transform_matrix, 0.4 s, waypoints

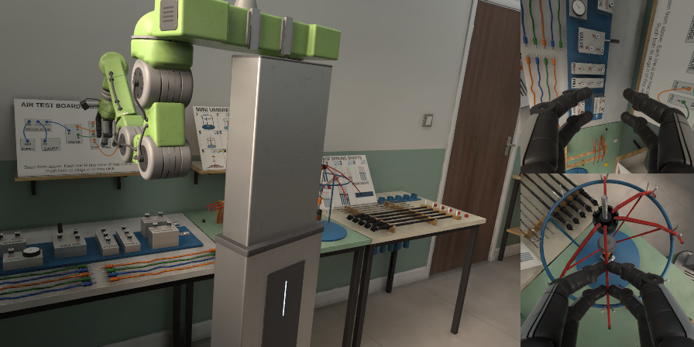R 349 -702 285, -41 -24 -88, -50 87 0, 0, tips 18 -8 146, 18 7 146, -18 8 146, -18 -7 146. L 555 113 420, 37 -7 -93, 91 -16 37, 40, tips 18 28 147, 18 -28 146, -18 -28 147, -18 28 146. Base. Camera -749 704 639, 68 -70 -22, -70 -71 7
right matrix: -0.766 -0.495 -0.410 0.349 -0.434 0.869 -0.238 -0.702 0.474 -0.004 -0.880 0.285; gripper: 0.000; thumb: 0.018 -0.008 0.146; index: 0.018 0.007 0.146; middle: -0.018 0.008 0.146; ring: -0.018 -0.007 0.146
left matrix: 0.176 0.913 0.368 0.555 0.984 -0.163 -0.065 0.113 0.001 0.374 -0.927 0.420; gripper: 0.040; thumb: 0.018 0.028 0.147; index: 0.018 -0.028 0.146; middle: -0.018 -0.028 0.147; ring: -0.018 0.028 0.146
base: 0.000 0.000 0.000

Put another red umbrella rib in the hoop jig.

right matrix: -0.765 -0.495 -0.411 0.349 -0.434 0.869 -0.238 -0.702 0.475 -0.004 -0.880 0.284; gripper: 0.005; thumb: 0.018 -0.011 0.146; index: 0.018 0.010 0.146; middle: -0.018 0.010 0.146; ring: -0.018 -0.011 0.146
left matrix: 0.176 0.913 0.368 0.555 0.984 -0.163 -0.066 0.113 -0.001 0.374 -0.928 0.420
